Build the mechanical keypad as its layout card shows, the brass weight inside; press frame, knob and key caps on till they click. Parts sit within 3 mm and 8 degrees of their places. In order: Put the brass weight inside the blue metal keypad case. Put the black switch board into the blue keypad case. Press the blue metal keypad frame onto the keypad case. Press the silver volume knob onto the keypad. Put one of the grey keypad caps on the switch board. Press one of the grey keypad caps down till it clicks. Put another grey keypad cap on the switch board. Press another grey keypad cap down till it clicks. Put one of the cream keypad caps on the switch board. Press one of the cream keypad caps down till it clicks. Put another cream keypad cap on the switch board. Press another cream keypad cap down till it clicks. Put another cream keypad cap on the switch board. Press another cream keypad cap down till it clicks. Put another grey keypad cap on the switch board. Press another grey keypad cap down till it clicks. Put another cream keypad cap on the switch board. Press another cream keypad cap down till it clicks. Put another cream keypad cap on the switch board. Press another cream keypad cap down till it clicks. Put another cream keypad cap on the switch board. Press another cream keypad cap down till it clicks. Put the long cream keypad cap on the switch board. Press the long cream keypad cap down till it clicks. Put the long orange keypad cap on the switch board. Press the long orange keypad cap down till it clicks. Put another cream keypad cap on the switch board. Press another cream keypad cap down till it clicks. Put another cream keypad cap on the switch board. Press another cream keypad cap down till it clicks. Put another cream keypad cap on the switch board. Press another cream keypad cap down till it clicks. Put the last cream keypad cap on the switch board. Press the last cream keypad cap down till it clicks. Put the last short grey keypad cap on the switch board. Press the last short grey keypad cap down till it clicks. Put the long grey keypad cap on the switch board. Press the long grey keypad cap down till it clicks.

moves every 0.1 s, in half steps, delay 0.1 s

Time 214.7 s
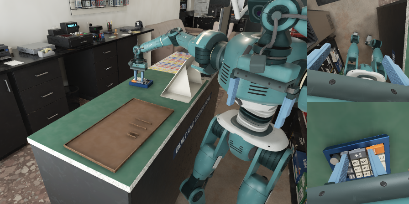C529 R475639582499600501408499538041e533555543 L558565352499600500440499580110e619521308

R500500500500500500466
hold
hold
hold
hold
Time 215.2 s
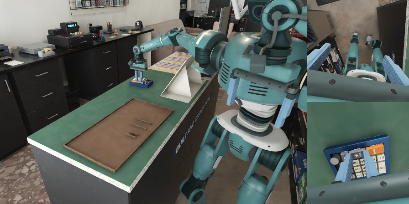C529 R474639582499600501408499538020e533555543 L558565352499600500440499580110e619521308

hold
hold
R500506500
R500514500
R500518500
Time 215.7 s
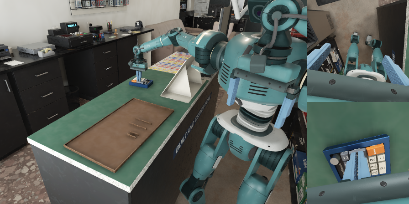C529 R475640582499600501408499538004e533555543 L558565352499600500440499580110e619521308

R500518500
R500520500
hold
hold
R500508500
R500494500499500497540
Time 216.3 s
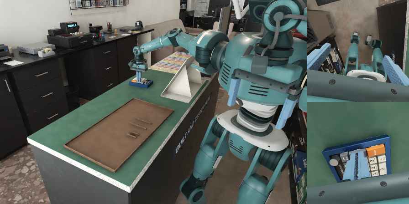C529 R475641582499600501408498538004e532556542 L559565351499600500440499580110e619521308

R501462503499500497540
R504428506500500500540
R508414507502500501540
R506418506500500500540
R504440506500500500540
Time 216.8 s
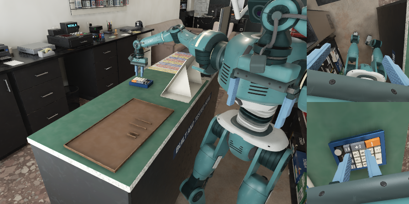C529 R475629583500600501408499538034e536551543 L559565352499600500440499580110e619521308

R503462505500500500540
R501482503500500500540
R502494501500500500540
R500500500500500500540
R500500500e501508503
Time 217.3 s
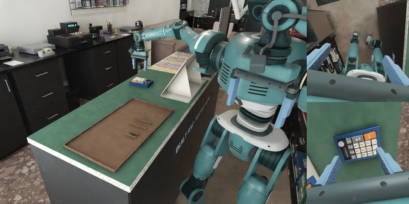C529 R476619584499600501408499539079e538547543 L558565352499600500440499580110e619521308

hold
hold
hold
hold
hold
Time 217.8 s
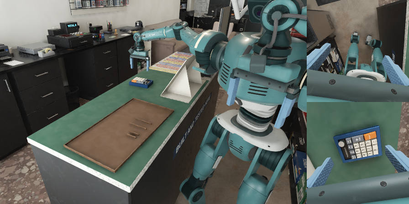C529 R476619584500600501408499539110e538548544 L558565352499600500440499580110e619521308

hold
hold
hold
hold
hold
